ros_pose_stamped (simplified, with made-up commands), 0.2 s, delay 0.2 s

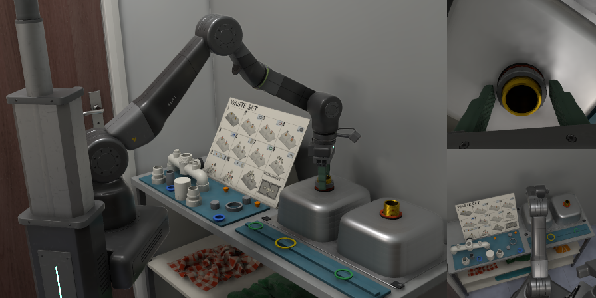R 389 -538 131, 0 0 -100, -100 8 0, 61. Base. Camera -1185 -648 781, 91 24 -33, 24 -97 -5
pose: {position: {x: 0.3888, y: -0.5378, z: 0.1311}, orientation: {x: -0.678, y: 0.735, z: 0.002, w: 0.001}}
gripper: {position: 0.0614}
base: {forward: 0.0000, left: 0.0000, turn_left: 0.000}

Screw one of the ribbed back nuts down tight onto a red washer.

pose: {position: {x: 0.3885, y: -0.5382, z: 0.1311}, orientation: {x: -0.844, y: 0.537, z: 0.001, w: 0.001}}
gripper: {position: 0.0393}
